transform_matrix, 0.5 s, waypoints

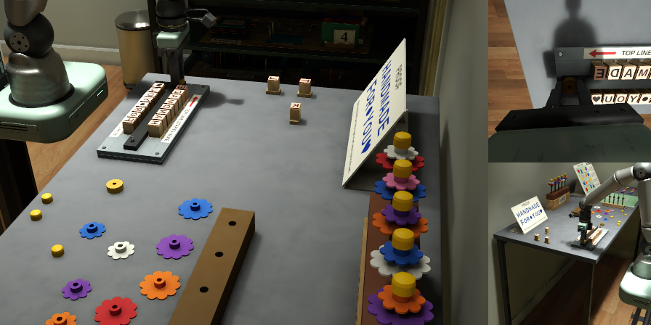R 426 -24 46, 0 0 -100, 8 -100 0, 28. Base. Camera 927 -1307 668, -22 82 -53, 97 24 -3
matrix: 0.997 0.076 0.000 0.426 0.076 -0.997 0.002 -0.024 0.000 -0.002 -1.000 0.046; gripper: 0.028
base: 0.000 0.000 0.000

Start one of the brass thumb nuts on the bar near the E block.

matrix: 0.991 0.132 0.000 0.426 0.132 -0.991 0.001 -0.024 0.000 -0.001 -1.000 0.045; gripper: 0.043
